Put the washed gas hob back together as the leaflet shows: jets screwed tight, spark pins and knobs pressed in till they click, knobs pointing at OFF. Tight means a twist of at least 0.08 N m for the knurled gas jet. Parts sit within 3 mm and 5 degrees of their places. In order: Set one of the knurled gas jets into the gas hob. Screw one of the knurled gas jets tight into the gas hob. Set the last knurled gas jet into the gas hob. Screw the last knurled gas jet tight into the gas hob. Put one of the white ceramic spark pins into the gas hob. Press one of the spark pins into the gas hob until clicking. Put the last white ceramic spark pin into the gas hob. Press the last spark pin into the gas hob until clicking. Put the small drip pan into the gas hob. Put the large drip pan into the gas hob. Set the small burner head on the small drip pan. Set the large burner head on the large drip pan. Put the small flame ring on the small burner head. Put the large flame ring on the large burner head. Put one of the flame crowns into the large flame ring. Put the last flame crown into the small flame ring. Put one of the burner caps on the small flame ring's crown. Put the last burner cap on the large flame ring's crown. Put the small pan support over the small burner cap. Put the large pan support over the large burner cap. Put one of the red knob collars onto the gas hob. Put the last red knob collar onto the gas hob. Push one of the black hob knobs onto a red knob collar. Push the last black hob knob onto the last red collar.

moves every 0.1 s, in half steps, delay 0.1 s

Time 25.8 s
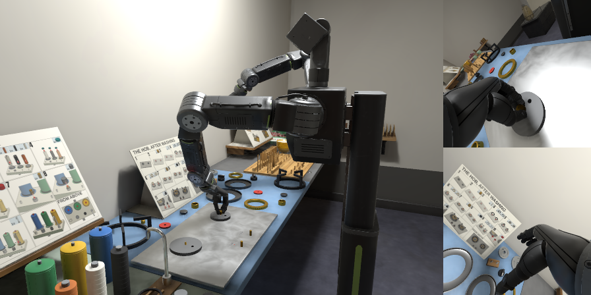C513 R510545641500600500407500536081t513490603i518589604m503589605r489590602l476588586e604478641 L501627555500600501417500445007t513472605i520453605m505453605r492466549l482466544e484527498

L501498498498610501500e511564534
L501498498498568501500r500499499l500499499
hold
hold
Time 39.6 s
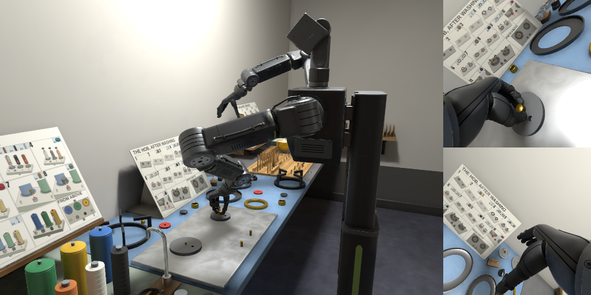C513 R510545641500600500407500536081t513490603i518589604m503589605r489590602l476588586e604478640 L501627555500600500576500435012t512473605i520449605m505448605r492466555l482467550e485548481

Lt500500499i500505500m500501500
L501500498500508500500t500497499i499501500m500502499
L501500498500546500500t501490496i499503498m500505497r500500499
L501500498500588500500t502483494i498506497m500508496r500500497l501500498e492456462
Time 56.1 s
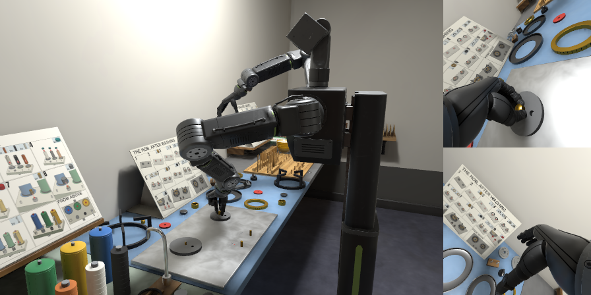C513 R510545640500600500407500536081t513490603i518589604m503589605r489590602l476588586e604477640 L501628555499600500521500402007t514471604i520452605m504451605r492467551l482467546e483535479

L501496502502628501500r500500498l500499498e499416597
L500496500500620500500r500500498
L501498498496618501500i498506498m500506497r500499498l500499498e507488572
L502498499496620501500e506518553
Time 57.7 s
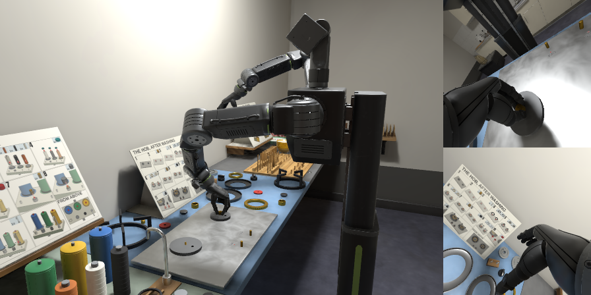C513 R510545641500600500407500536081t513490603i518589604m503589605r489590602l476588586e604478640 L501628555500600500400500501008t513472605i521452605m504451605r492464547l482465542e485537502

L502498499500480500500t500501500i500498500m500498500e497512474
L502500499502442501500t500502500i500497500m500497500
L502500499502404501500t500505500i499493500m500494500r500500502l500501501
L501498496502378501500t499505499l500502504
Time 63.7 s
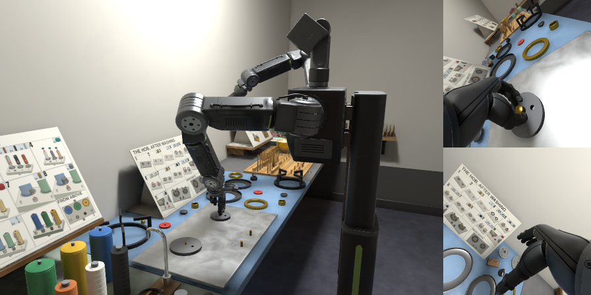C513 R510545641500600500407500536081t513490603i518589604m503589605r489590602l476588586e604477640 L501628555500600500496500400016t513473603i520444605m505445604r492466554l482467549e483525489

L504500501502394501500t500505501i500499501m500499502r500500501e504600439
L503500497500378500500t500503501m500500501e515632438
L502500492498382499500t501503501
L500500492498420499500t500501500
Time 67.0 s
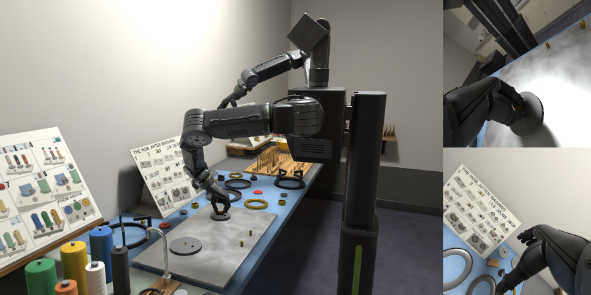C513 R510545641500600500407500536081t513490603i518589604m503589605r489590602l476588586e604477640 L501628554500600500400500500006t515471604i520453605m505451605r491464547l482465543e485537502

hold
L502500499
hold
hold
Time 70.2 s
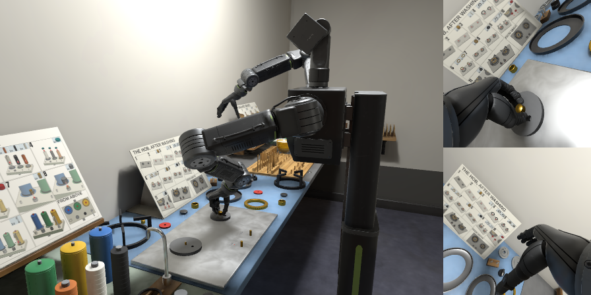C513 R510545641500600500407500536081t513490603i518589604m503589605r489590602l476588586e604477640 L501628555499600500576501435013t513474605i520449606m505448605r492466555l482467550e485549481

Lt500496500i500507500m500505500
Lt500499500i500504500m500501500
Lt501489496i498505497m500505497r500500499l500500499
Lt502480492i497509495m499509495r500500497l500500498
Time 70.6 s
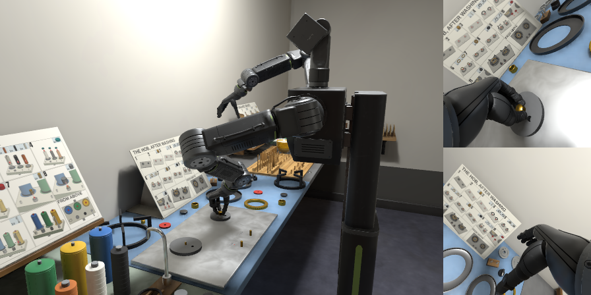C513 R510545641500600500407500536081t513490603i518589604m503589605r489590602l476588586e604477640 L501628555499600500576501435009t513473605i520452606m505450606r492466555l482467550e485549481

L501502498500514500500t502476489i497511494m499511494l501500498
L501500498500554500500t501484494i499508497m499508496l501500498
L499500498498596499500t501483494i499509497m500509496r500500498l501500498e489448464
L499500496498622499500t501481492m500510495r500500498e489440470
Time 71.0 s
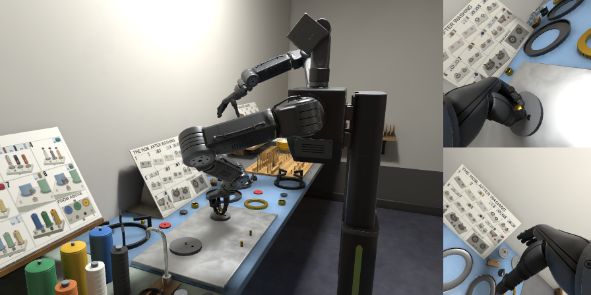C513 R511545641500600500407500536081t513490603i518589604m503589605r489590602l476588586e604477640 L501628555499600499556500417005t515470604i520454604m505450605r492467552l482467547e485545478

L501500498500632500500t500479491i498509497m500511495r500500498l500500498
L500500500502632499500t499479490r500500498l500500498
L499498502504626499500r500500498
L498498501502606501500t498479491i498506497r500500498l500499498e501424602
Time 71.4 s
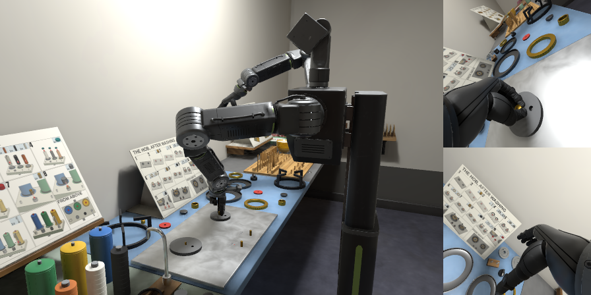C513 R510545640500600500407500536081t513490603i518589604m503589605r489590602l476588586e603477640 L501628555500600501479501402003t516470603i520456604m505451605r492467550l482467545e482529485

L498498499499588502500e505462572
L499500498496578501500t495479491r500499499
L500498500498584501500e505510543
Re496496499 L501498502498604501500e507532537
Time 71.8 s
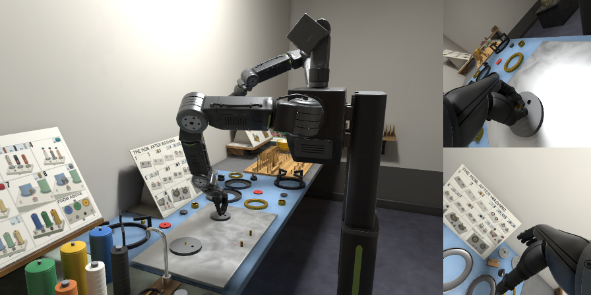C513 R510545641500600500407500536081t513490603i518589604m503589605r489590602l476588586e604477640 L501628554500600501433501426004t518469604i520454604m505452605r492466548l482466544e483525496

L501500502499620502500t493479491i498508497r500499499l500499499e508554533
L502500501499630502500e511570536
L499500502499608502500e513566530
L501500502499564502500t492479490r499499499
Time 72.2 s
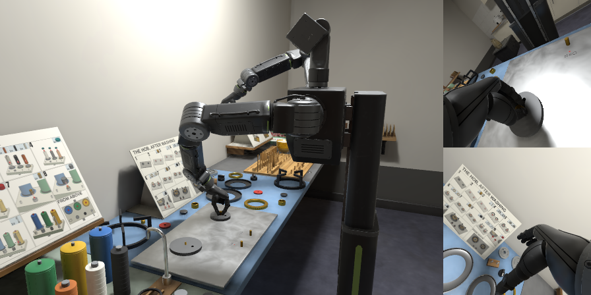C513 R510545641500600500407500536081t513490603i518589604m503589605r489590602l476588586e604477639 L501628554500600501401500490004t517470604i519454605m505452605r492465547l482465543e485535501

L501500502499526502500
hold
hold
Lt492479490r500499500
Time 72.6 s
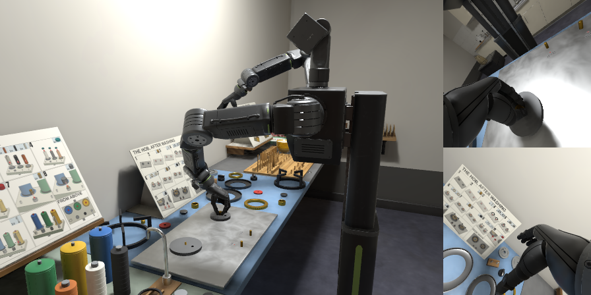C513 R510545640500600500407500536081t513490603i518589604m503589605r489590602l476588586e604477639 L501628554500600500400500501004t516470604i519454605m505451605r491465547l482465543e485537502

L502500501500500500500
hold
L502500501t491479490i499508497m500510494
hold
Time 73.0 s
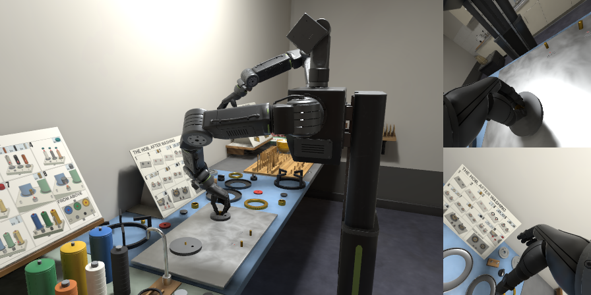C513 R510545641500600500407500536081t513490603i518589604m503589605r489590602l476588586e604477639 L501628554500600500400500501005t515470604i519454605m505451605r491464547l482465543e485537502

Lt496488495i499504498m500507497
L503500503t499498500i499500500m500502500
L505500503499498502500t501501500i499499500m500499500e501512498
L503500503499494502500t500501500i500498500e499514487
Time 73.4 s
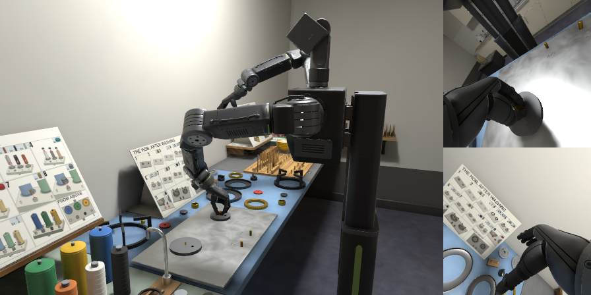C513 R510545641500600500407500536081t513490603i518589604m503589605r489590602l476588586e604477639 L501628554500600500400500500007t516471604i519453605m504450605r491464547l482465543e485537502

L501500502500476500500t500501500i500498500m500497500
L501500502502440501500t499502500i500497500m500497500
L502502501502404501500t498505500i500492500m500494500r500501502l500501502
L502502499502382501500t497506500i500492500r500502503l500502503
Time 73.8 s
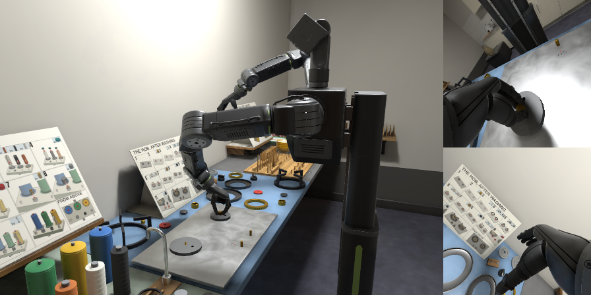C513 R510545641500600500407500536081t513490603i518589604m503589605r489590602l476588586e604477639 L501628555499600500405499470014t515474604i519450605m504447605r491464547l482465543e484537494

L501500496502376499500t497506500i500491501r500502505l501502505
L503500497502374499500t498505500i500493501m501498501r500500504l500500503
L502500499502386499500r500500502l500500503
L502500499502414499500t499501500r500500502
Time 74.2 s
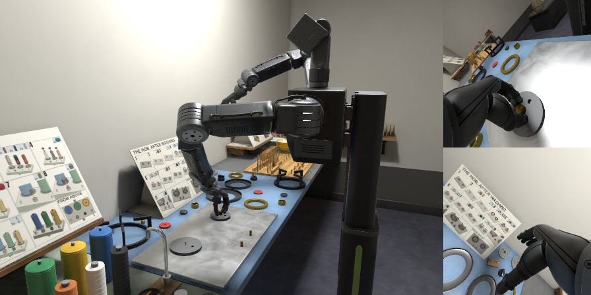C513 R510545641500600500407500536081t513490603i518589604m503589605r489590602l476588586e604477639 L501628555499600499443499418024t512480604i519443605m505443605r491466552l482467548e482531487

L501500498502444499500t501496500i500499500m500501500r500501503l501501502e501472519
L499500498500460500500t502487498i500506499m500505498r500500501l501500500e499496496
L499502496499466502500t503479494i499511497m499509496r500500498l501500498
L500502494499468502500t502479493i499511497m499509496e500508494
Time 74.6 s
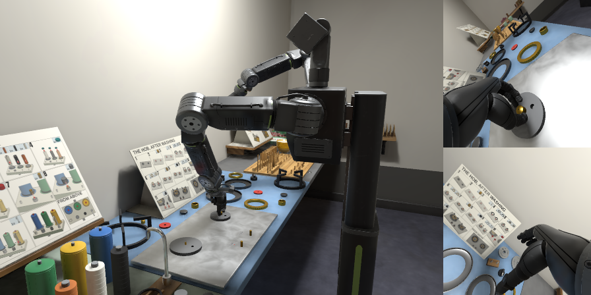C513 R510545641500600500407500536081t513490603i518589604m503589605r489590602l476588586e604477639 L501628555500600500480500402014t513474604i519446604m505448603r492466554l482467549e483525489

L503500497500468500500t500504501i501497501m500496502r500500502l500500501
L504498501500466500500t500509502m501493503r500501502
L503498503502442499500t500510502i501494502m501492503r500500502e499526481
L503500503502410501500t500508502i500497501m500497501r500500501l500500501e500570452
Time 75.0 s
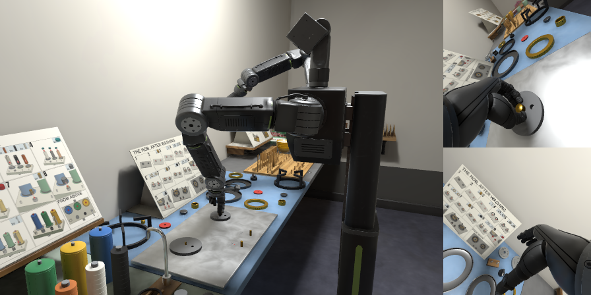C513 R510545641500600500407500536081t513490603i518589604m503589605r489590602l476588586e603476639 L501628555499600500504500400021t512477604i520444605m505444605r492467554l482467549e482526489

L502500499502386501500t501505501i500499500e511622430
L502502492500380500500i500501500m500501500r500500501e521638446
L499502489500410500500t501493500i500506500m500505500e521604468
L500502494500452500500t501492500m500506500
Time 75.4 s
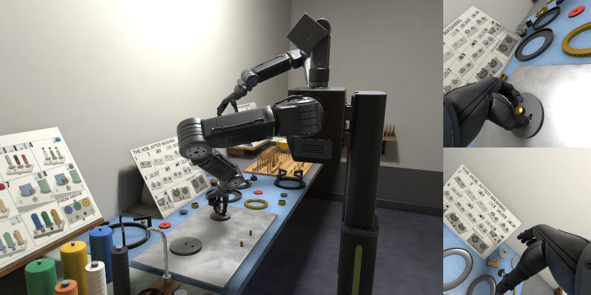C513 R510545641500600500407500536081t513490603i518589604m503589605r489590602l476588586e604477639 L501628555500600500560500420025t512481605i520443605m505443606r492466555l482467550e484541480

L501502498i500506500m500506500
Lt501491499i500506499m500506499
Lt501491499i500506500
Li500501499m500501499
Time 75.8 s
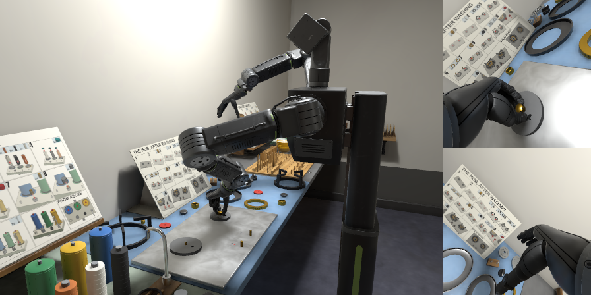C513 R510545641500600500407500536081t513490603i518589604m503589605r489590602l476588586e603476639 L501628555500600500570500428011t512473605i521450606m505450606r492466555l482467550e485548479

Lt500495498i499502499m500502499
Lt501486495i498506497m500507497r500500498l501500499
Lt502478491i498512496m499512495l501500498
Lt503475489i497514495m499514493r500500497
L500502500502516501500i497512495l500500498
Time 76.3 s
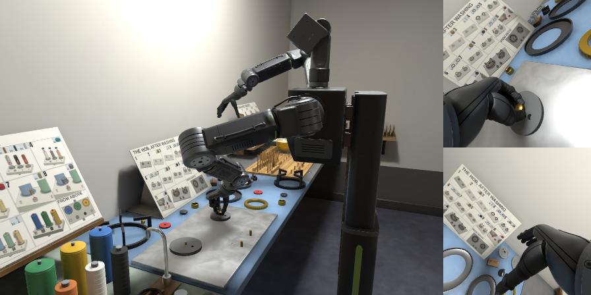C513 R510545641500600500407500536081t513490603i518589604m503589605r489590602l476588586e603477639 L501628555500600500570500428007t512471604i520452605m505450605r492466554l482467549e485548479

L500502500500556500500r500500498l500500498
L500502500500594500500r500500498e490450477
L500502500500620500500r500500498l501500498
L502502501502626501500
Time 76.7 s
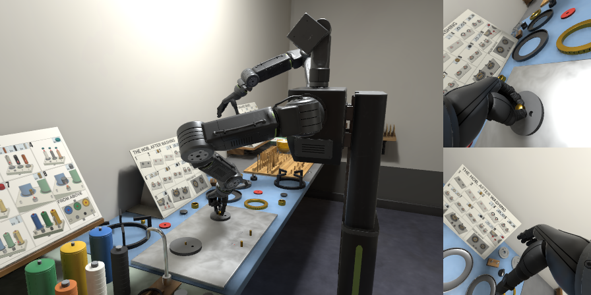C513 R510545640500600500407500536081t513490603i518589604m503589605r489590602l476588586e603477639 L501628555500600499530499405006t516470604i519451605m504452605r492467551l482467546e484540477

L504502501502628501500t498476490i499513495m500510495r500500498l500499498
L504500501502618501500
L504500499500594500500t493477489m501507496r500499498l500500498e504444586
L505500497499570502500t491477490l500499498e504484553
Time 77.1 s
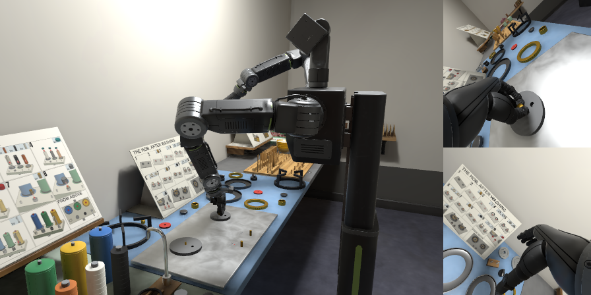C513 R510545641500600500407500536081t513490603i518589604m503589605r489590602l476588586e604477639 L500628555500600501461501408002t522469604i521452605m504456604r492466549l482466544e483525491

L505500497498556501500t488478489m501505497
L507500496498552501500t486478489i497511496r500499499
L507500496498554499500
L509500498498578499500t484478489m501503497e504522530
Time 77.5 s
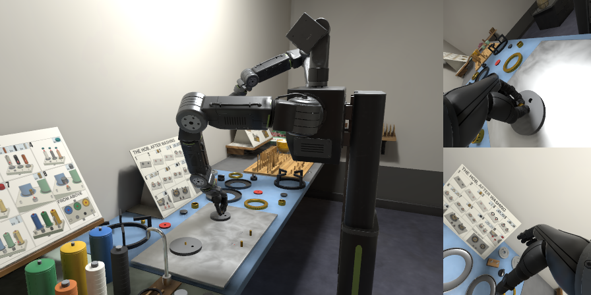C513 R510545641500600500407500536081t513490603i518589604m503589605r489590602l476588586e604476639 L500628555499600501437500423001t523468604i520451605m504457604r492465548l482465543e483524494

Re498508501 L509500498498604499500e505548528
L507500496498622501500m501502498r499499499e509564529
L506500493497620503500m500499499e512570532
L504500493497584503500t482478489i498512496m500499500e511552528
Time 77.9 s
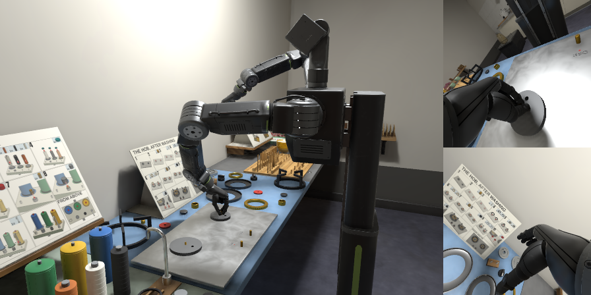C513 R510545641500600500407500536081t513490603i518589604m503589605r489590602l476588586e604477639 L501628555501600501402501482000t526465602i520452605m505461602r491464547l482465543e484534500

L502500494499544504500t491480491i498514495m500503498
hold
hold
hold
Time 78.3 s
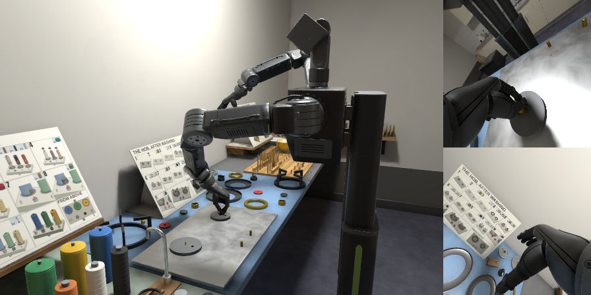C513 R511545641500600500407500536081t513490603i518589604m503589605r489590602l476588586e604476639 L502628555500600501400500501000t527456599i521453605m504464601r491464547l482465543e485537502

Lt492489495
Lt490496498i497508497m500496501r500500501l500500501e500512494
Lt487510503i499498499m501487503r500501505l501501504
Lt488521505i500492500m501484504l501503505
Lt487524506i500491501m501483505r500501507l501502505e500510492
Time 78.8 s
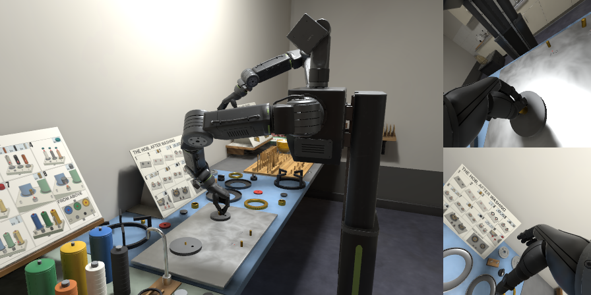C513 R510545641500600500407500536081t513490603i518589604m503589605r489590602l476588586e604477639 L501628555500600501400500501000t527456598i520452605m504462600r491465550l482466545e485538501

L498500493t484528507i500491501m501479507
Lt482530506i499496500m501477506r500501503l500500503
Lt481531504m500493501l500500501
Lt481532504i500501500m500501500l500500501
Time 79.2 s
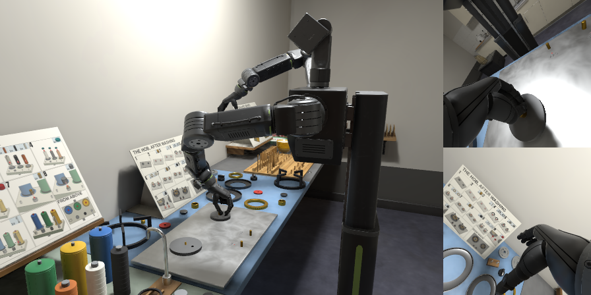C513 R511544640500600500407500536081t513490603i518589604m503589605r489590602l476588586e603477639 L503628554500600500400500501008t522463600i520443605m505442606r491466555l482468549e485539500

L490504508500500500500t480530501m500505499
L491500504498498499500t498501500m500504500
L489500503498488501500t507482499i499503499m500503499e502514494
L489500501499456502500t510469496i499508498m500506498r500500498l500500498e495514464
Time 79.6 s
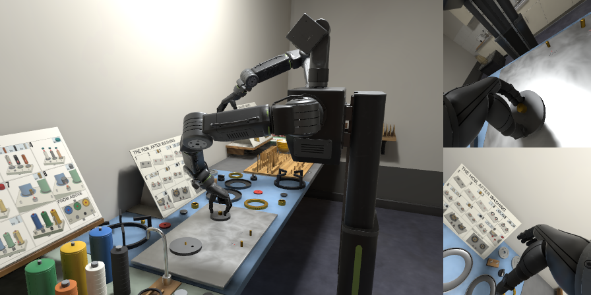C513 R510545641500600500407500536081t513490603i518589604m503589605r489590602l476588586e604477639 L500628556500600500400500500036t505492604i520443605m505443605r491466555l482468550e485540500

L492500498499424502500t508470493i499509497m499507497l501500498
L497500497502400501500r500500497
L497500497502392501500t501510503i500498501m500496502r500500501l500500501
L499498498502388501500t502514504i499498501
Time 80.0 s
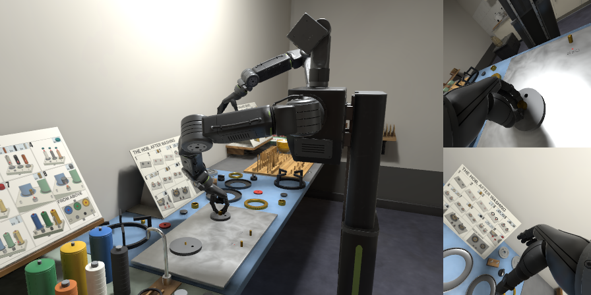C513 R510545641500600500407500536081t513490603i518589604m503589605r489590602l476588586e603476639 L499628556499600499407499463006t511466601i520446604m505450602r491467553l483468548e484540492

L501498498502392501500t502516504i499497501
L501500498502412501500t501506502
L502500499502434499500t500501500m500499500r500500501
L502500499502450499500
